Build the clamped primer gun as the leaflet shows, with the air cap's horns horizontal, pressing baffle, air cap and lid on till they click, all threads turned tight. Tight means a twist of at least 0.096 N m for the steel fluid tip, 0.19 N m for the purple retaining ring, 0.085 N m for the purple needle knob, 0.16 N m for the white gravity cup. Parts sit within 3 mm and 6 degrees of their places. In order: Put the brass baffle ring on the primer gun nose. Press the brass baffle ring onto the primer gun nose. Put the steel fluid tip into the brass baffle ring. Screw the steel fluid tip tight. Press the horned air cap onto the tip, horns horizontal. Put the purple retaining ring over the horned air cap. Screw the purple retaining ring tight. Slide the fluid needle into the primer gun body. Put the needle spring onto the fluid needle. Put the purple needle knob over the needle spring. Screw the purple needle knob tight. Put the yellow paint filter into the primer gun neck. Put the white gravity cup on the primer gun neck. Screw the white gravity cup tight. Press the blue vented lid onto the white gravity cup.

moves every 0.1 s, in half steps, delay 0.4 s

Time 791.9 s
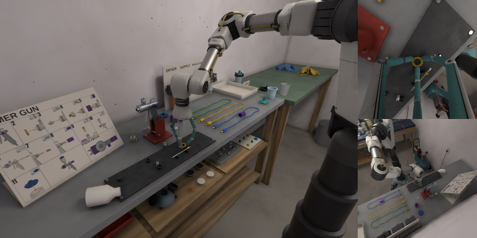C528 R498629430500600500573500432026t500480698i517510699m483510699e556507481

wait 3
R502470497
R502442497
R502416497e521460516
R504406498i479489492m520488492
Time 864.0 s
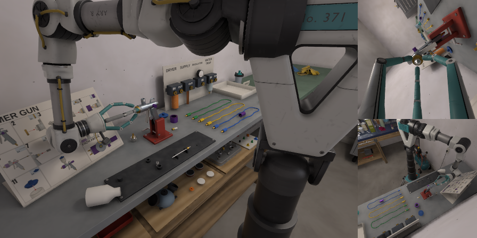C528 R446587436574500567439541567032t500478699i520511699m481511700e421498388

R482520521481510561500
R490524533477512570500
R492526537475516576500
R493526540475520576500e561400556
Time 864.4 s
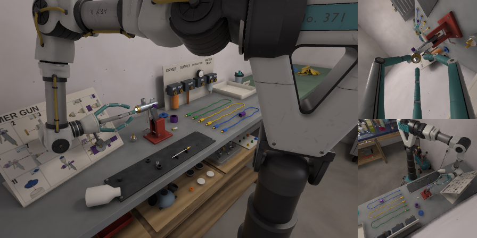C528 R441589433574510566435536567040t500474699i523513699m477513700e422494389

R494526541473524575500
R496528542472526574500
R497530543470528573500
R497532543467532570500
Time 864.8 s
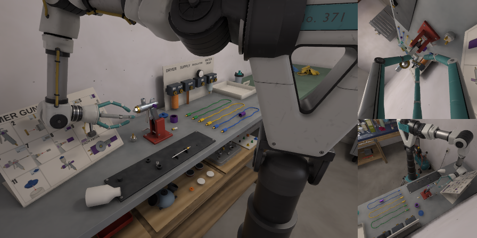C528 R439596438568547557430518569040t500474699i523513699m477513700e429477397

R499534544465534569500
R499534544465534566500e608482586
R499534544464534561500e618504596
R501534538465534556500e617520594
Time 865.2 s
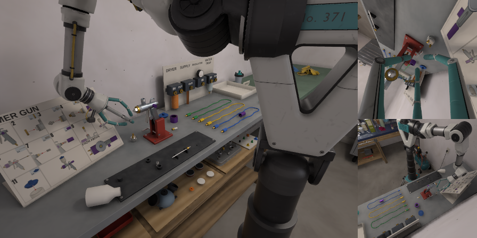C528 R437604444550578537437503578040t500474699i523513699m477513700e442463406

R506534529465532549500e601530579
R511532516471526541500e580532560
R519526494482518527500e538518529
R525518476e504508505
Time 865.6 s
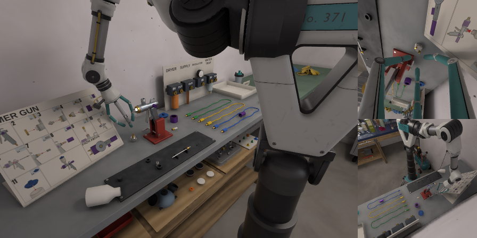C528 R434611449524596512453501588040t500474699i523513699m477513700e460460420

R522510471e486502495
R513504480499500502500e488504496
Re494508501
hold
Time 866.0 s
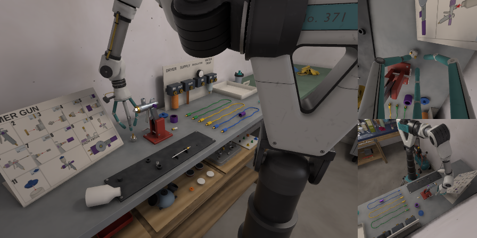C528 R436616450507600498463505593040t500474699i523513699m477513700e469462426

hold
hold
R501504496
R502512494
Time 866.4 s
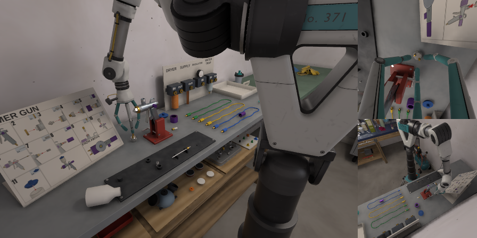C528 R437617448506600497463505593040t500474699i523513699m477513700e468461425

R502524494
R500530493
R502532494
R502532494
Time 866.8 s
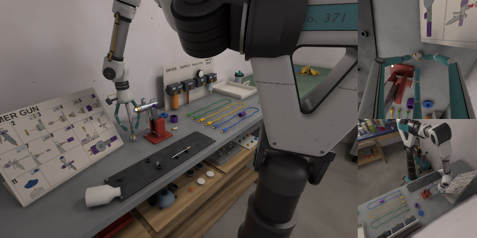C528 R437618447506600497463505593040t500474699i523513699m477513700e468462425

R504528495
R504526495
R502522497
R502518497
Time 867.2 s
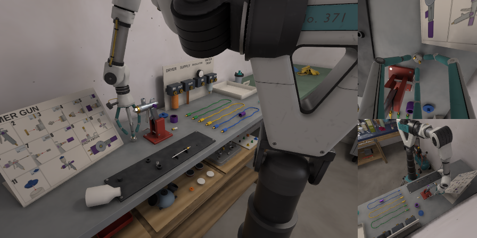C528 R437623447507600497463505593040t500474699i523513699m477513700e465466426

hold
hold
hold
hold
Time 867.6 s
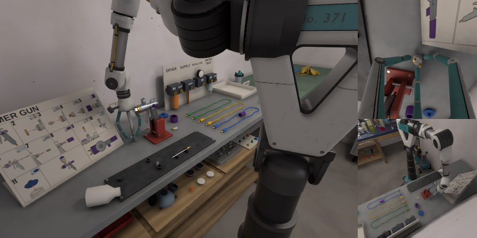C528 R437627447507600497463505593040t500474699i523513699m477513700e463469426

hold
hold
R501498496
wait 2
R501496496t500505500i495498500m505497500
Rt500511500i491495500m510494500
Rt500511500i490494500m511494500
Rt500503499i496497499m505497498
Rt500510496i486492495m515492494
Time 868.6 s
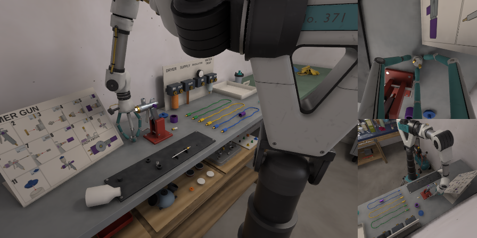C528 R437628447507600497463505593040t500474699i523513699m477513700e462470426

Rt500520492i474485488m527485487
Rt500526490i467482484m532481484
Ri467482484
Rt500523491
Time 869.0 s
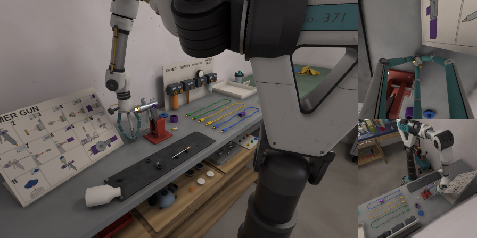C528 R437628446506600497463505593025t500481699i517510700m484509700e462470426

Rt500515495i476486490m523486490
Rt500514495i477486490m522487490
hold
hold
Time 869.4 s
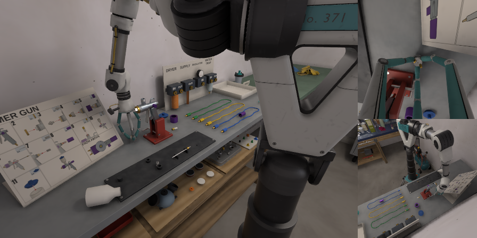C528 R437628446506600497463505593021t500484698i516510699m485509699e462470426

R501470496503500500500
R500446493506498495500
R495430484516492482500
R492432471525484466500
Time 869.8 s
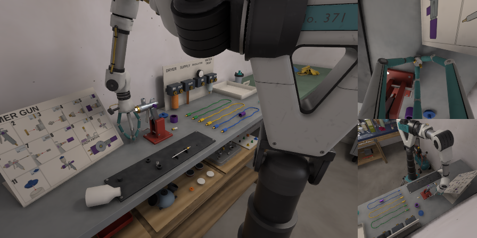C528 R437628446506600497463505593022t500483698i516509699m485509699e462470426

R490440460533478452500i477488490m522487491
R491448453538474443500
R493454452539474439500t500516495i475487489m523486490
R494456455540474437500t500519494i472485487m527485488
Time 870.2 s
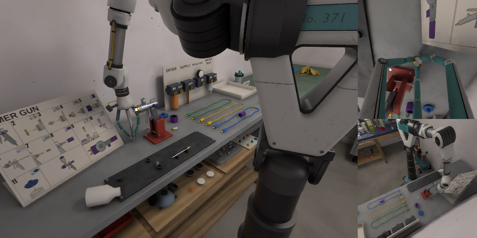C528 R437620446511599502461503592022t500483698i516509699m485509699e455462417

R493456457538476436500
R493456457537476435500i472484487
R493456457536478432500t500520493i471483486m529484487
R494456458535480431500t500523492i468482484m532482485
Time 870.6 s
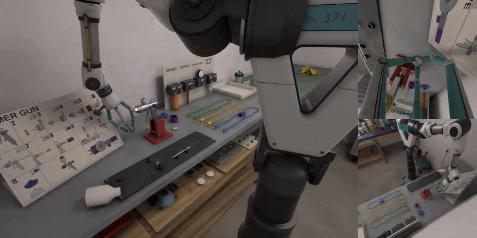C528 R437611441538589525449498586022t500483698i516509699m485508699e437461399

R496456459535482431500
R497458460533484430500i467482484
R499460462532488431500
R499462464529490434500
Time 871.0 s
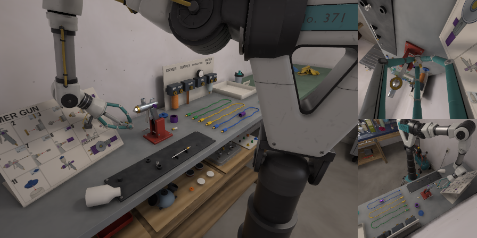C528 R437603436561563547438502578021t500484698i516509699m485508699e427473391

R500466470526492442500
R504470475521494448500
R510478487516496462500t500515495i476486489m523488490
R516484499511496476500t500514496i477487490m522488491
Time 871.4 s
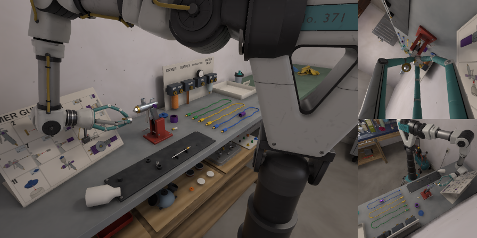C528 R437595430574527561434513574021t500484698i515509699m485508699e421491387

R517490508508498486500
R514494508
hold
R506498502
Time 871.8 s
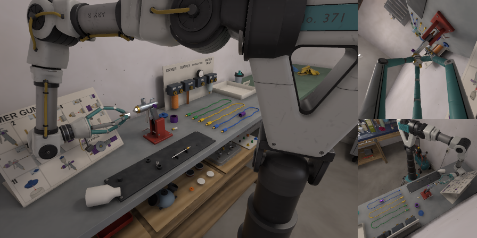C528 R437589427576500565436522574022t500483698i516509699m485508699e419503384

hold
hold
hold
hold
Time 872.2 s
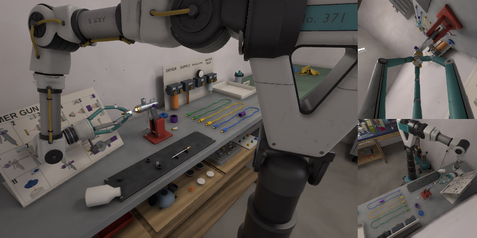C528 R439588428575495566437523574022t500483698i516509699m485508699e419504383

hold
hold
hold
hold
R504496501
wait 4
R505496504494496501500
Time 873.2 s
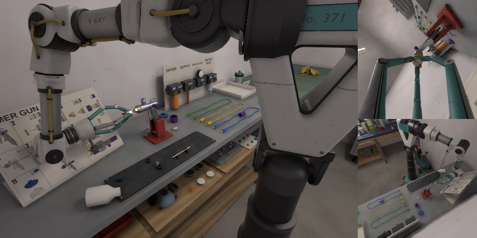C528 R439588428575495566437522574022t500483698i516509699m485508699e419504383

R508494509492494504500
R508494509492492504500
R508494506493494502500
hold
R504496501
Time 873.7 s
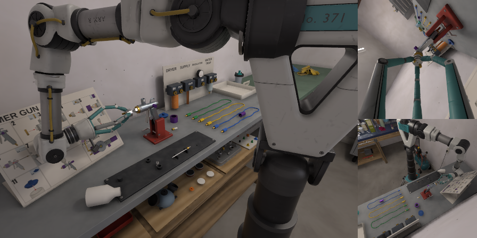C528 R439588429574497567435524573022t500483698i516509699m485508699e419502384

R504498501499500502500
hold
hold
Rm522489491
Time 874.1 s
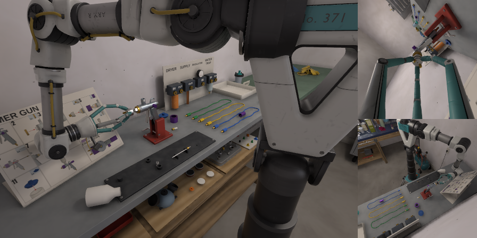C528 R440587430572499569433525570022t500483698i516509699m485508699e419500384

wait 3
R504496501
R508496503
R511496506
R512498507
R514498508
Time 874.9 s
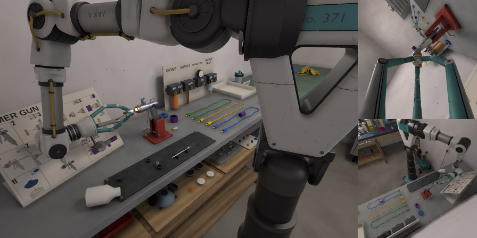C528 R440587430572500569433525570022t500483698i516509699m485508699e419499384

R513498510
R513496510
R513496510
R514496508
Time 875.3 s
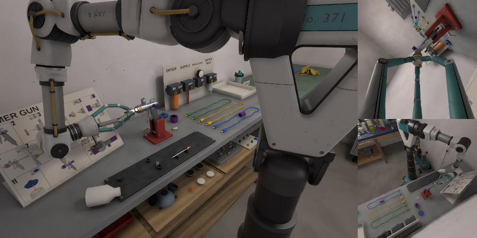C528 R441587431572500569433525570022t500483698i516509699m485508699e420499385

R512498507
R512498507
hold
hold
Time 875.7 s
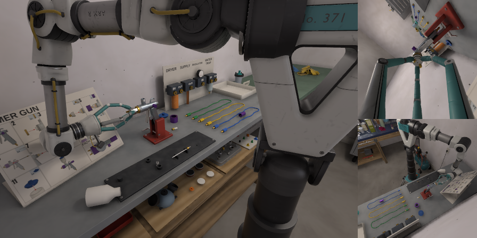C528 R443587433572500569433525570022t500483698i516509699m485508699e420498385

R504498501
hold
hold
hold
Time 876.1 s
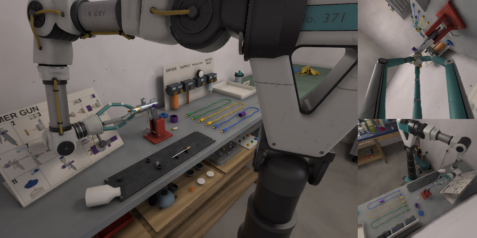C528 R444587434572500569433525570022t500483698i516509699m485508699e420498385

R505498504i476486489
R508498506
R511496508
R514496511t500518495i473485488m526488490
R519496514t500521493i470483486m529486488
R522496517t500523492i467482484m532484486
R526496519
R529496522t500524491i469482486m532482485
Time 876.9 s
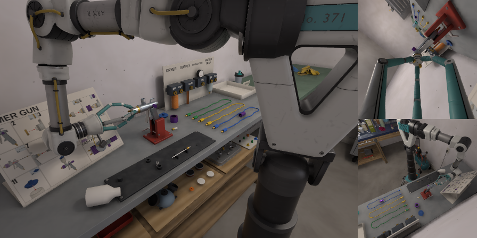C528 R444587434572500569433525570022t500483698i515508698m485508698e420498385

hold
R527496520
hold
hold
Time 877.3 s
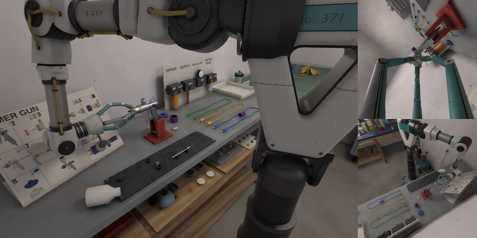C528 R444587434572500569433525570021t500483698i515508698m485508698e420497385

R524496518t500512496i484491494m517491494
R519496514t500500501i500500501m500500501
R514496508t500499500i501500500m499500500
R508496503t500498500i501501501m499501501
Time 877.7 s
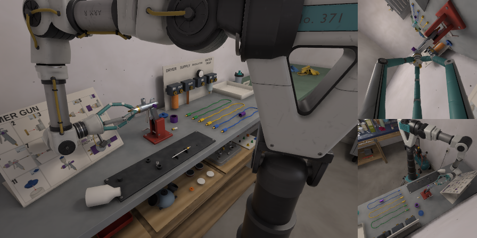C528 R445587434572500569433525570021t500483698i515509698m485508698e420497385

R502496497i502501500m499501500
R496496492t500497500m498501500
R496498492t500493501i506503501m494503501
Ri506503501m493504501
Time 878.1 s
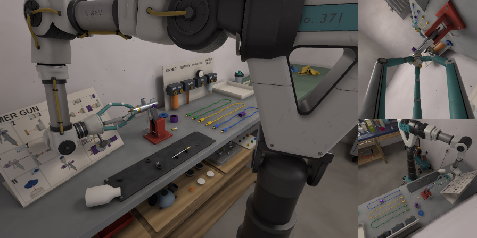C528 R445587434572500569433525570025t500482698i517509698m484509698e420497385

Rt500496501i505503501m495503501
Rt500498501i502501501
R500498500
hold
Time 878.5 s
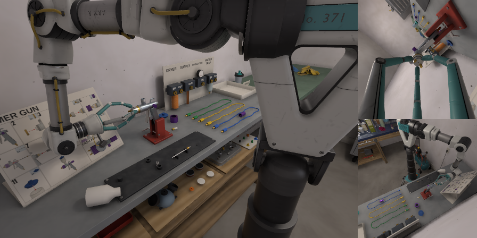C528 R444587433573500569433525570037t500475698i522512699m479512699e420498385

hold
R483496482499500502500t500497500i502502500m497502500
R464492465496500505500t500493500i506504500m494504500
R443472457485500516500t500493500
R435448461473500530500e523410530
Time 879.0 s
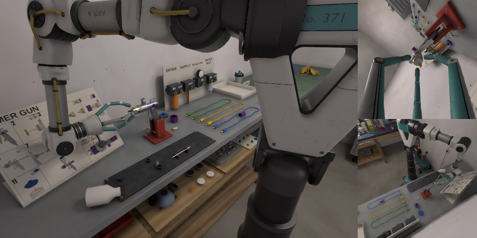C528 R444587433572500569433525570041t500473699i524513700m477513699e420498385

R432426471462500544500e542362544
R437416477454500551500
R442414484453500552500
R445416486453500549500
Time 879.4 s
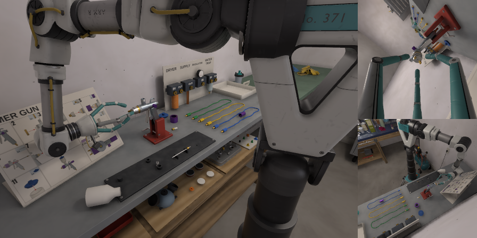C528 R437586428572506569432525569054t500466699i529517700m471517699e421492386

R451426488459500544500
R457436490464500538500
R464448491470500533500
R472458494476500525500
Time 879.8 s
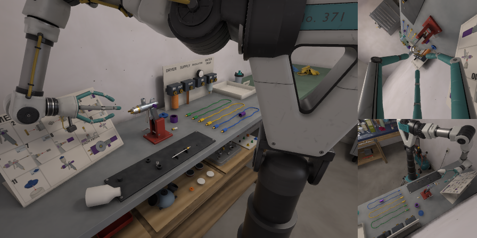C528 R426576424566541563426522563056t500466699i530517700m471517699e432466395

R482472497485500516500
hold
hold
hold
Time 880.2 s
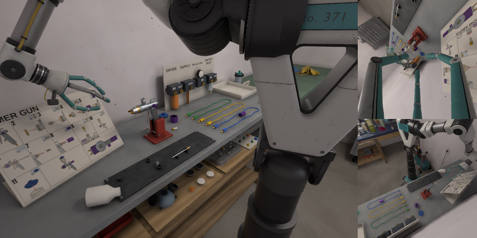C528 R418568422554566552421518559056t500466699i530517700m471517699e445453401

hold
hold
B499501497
B496503487
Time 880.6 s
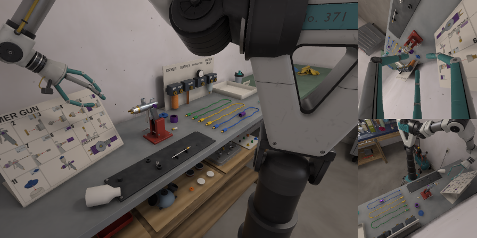C528 R416566421551571549420517558056t500466699i530517700m471517699e447451402

B491507472
B486510457
B482513445
B479516436
